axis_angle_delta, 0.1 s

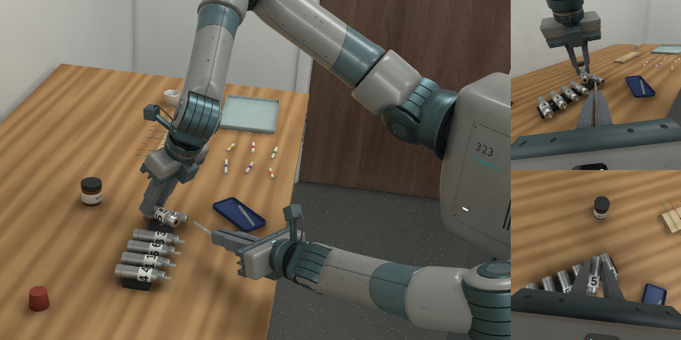R 484 -556 68, 3 -42 -91, -100 -8 0, 24. L 454 -392 63, -7 -96 -28, -100 7 0, 5. Camera 1325 427 876, -66 -57 -48, -68 73 8

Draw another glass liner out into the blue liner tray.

right position: 0.1 0.0 -0.1; rotation: 0.01 0.00 1.00 11.0; gripper: 0.0
left position: -7.0 -2.5 -0.6; rotation: 0.35 -0.05 -0.93 9.1; gripper: 0.0
